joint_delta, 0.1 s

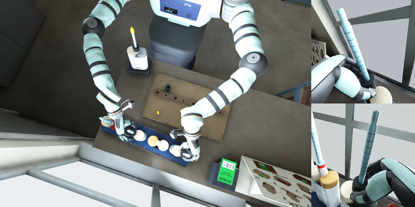R joints 98 37 -83 55 110 -42 61, 713 -23 246, -1 57 -82, 100 1 0, 36, tips 12 15 104, 17 63 105, 3 63 105. L joints 107 47 -101 67 87 -73 144, 729 221 245, 41 -24 -88, -51 -86 0, 36, tips 13 -15 105, 17 -63 106, 3 -63 105. Torso joints 229. Base. Camera 721 90 1061, -20 -7 -98, -31 95 0

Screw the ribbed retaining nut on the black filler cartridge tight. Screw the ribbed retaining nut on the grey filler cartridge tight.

R501500499501499500502494t500504500i500496500m500496500 L500501500501500500500494t500495500i501505500m500503501 B500500500
